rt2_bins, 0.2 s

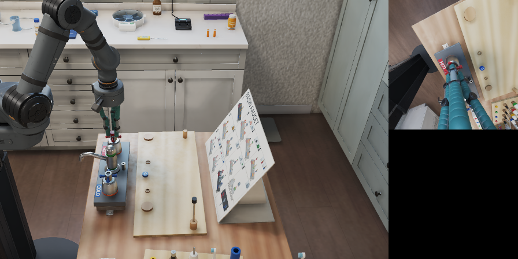R 368 83 142, 0 0 -100, 95 32 0, 20. Base. Camera 532 -1168 1093, 9 79 -60, 100 -8 4

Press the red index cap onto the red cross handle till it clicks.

0 128 128 128 128 128 128 235 128 128 128
